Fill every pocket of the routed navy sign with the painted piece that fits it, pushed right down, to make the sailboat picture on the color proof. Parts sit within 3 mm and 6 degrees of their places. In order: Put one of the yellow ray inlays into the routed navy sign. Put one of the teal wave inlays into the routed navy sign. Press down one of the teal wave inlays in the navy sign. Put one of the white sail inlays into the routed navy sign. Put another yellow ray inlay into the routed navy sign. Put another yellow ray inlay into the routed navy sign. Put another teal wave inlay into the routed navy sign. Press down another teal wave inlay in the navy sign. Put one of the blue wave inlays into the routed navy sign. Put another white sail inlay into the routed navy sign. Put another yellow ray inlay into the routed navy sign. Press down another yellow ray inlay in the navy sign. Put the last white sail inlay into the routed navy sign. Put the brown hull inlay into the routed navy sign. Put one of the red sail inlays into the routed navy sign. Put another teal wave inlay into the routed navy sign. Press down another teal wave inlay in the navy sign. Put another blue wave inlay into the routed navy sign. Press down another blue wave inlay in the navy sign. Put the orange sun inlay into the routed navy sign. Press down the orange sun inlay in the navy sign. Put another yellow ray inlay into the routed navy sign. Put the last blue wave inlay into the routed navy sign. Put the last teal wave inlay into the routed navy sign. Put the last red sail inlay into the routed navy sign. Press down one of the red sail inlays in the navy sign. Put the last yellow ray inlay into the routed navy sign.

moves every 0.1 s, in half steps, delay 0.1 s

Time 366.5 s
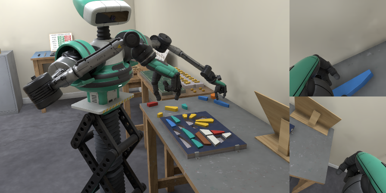C518 R515573473500600500600500497027t515518625i515576626m507544574r490540566l479539560e415561468 L617656696503600502410503456022t515479624i515427625m506457574r490460566l478461560e524561694

L498530501t500495500i500503500r500500499
L501524502t500494499i500505499m500500497r500500497l501500498
L500514500t500496500i500504500m500500501r500500501l501500500
Lt500496500i500504500m500500501r500500501
Ll500500501
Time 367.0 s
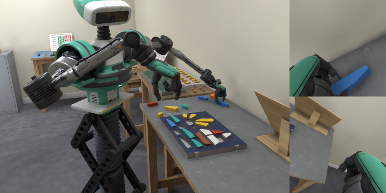C518 R515573473500600500600500497027t515518625i515576626m507544574r490540566l479539560e415561468 L617662696502600502410503456013t515473624i515432625m506457574r490460566l479461559e525564693

Lt500496500i500504500
Lt500499500i500502500
Lt500495499i500505499m500500498r500500498l500500498
Lm500500497r500500497
L500496500t501494498i501507498m500500497l501500497
L500474500t500494499m500500497r500500497
L501450493i501506499m500500497r500500497l501500497
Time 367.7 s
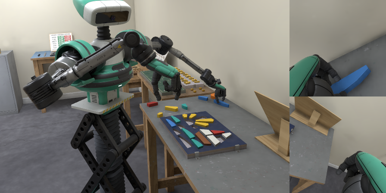C518 R515573473500600500600500497027t515518625i515576626m507544574r490540566l479539560e415561468 L617660696503600502410503456011t515471624i515434625m507457571r490460563l479461557e525562693

L498438465500508500500m500500497
L496442428500520500500
L496464397500528500500m500499498r500499498l500499499
L498488378500532500500
L497500370501534502500
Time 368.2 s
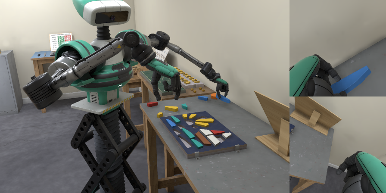C518 R515573473500600500600500497027t515518625i515576626m507544574r490540566l479539560e415561468 L616648675503600502404504473011t515471625i515434625m507456567r490459560l479460554e522558695

L497500370500538500500
L490500371498542501500
L481500371498546501500
L470500375500554500500
L459500380500564500500
